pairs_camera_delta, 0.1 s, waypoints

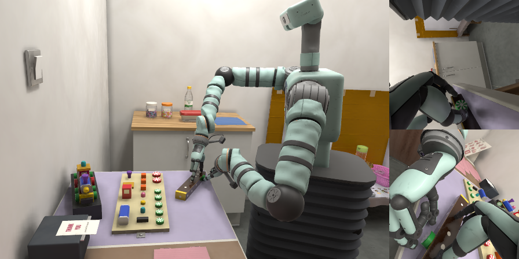R 8 173 1152, -6 96 27, -38 23 -90, 57, tips 13 -10 103, 13 82 106, 6 36 62. L 53 186 1162, -67 56 48, -42 25 -87, 18, tips 12 -18 104, 13 -61 105, 5 -37 57. Base. Camera 517, 5 -96 -27

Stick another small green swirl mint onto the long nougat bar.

R: position x=+0 y=+5 z=+4 rotation rx=+1.2 ry=+0.8 rz=-0.6 grip=-15 thumb thumb_x=+0 thumb_y=+0 thumb_z=+0 index index_x=+1 index_y=-9 index_z=+2 middle middle_x=+0 middle_y=+1 middle_z=-1 | L: position x=+3 y=-9 z=-67 rotation rx=+0.3 ry=-0.4 rz=-0.3 grip=+2 thumb thumb_x=+0 thumb_y=+1 thumb_z=+0 index index_x=+0 index_y=-1 index_z=+0 middle middle_x=+0 middle_y=+0 middle_z=+5 | base forward=+0 left=+0 turn_left=+0.0
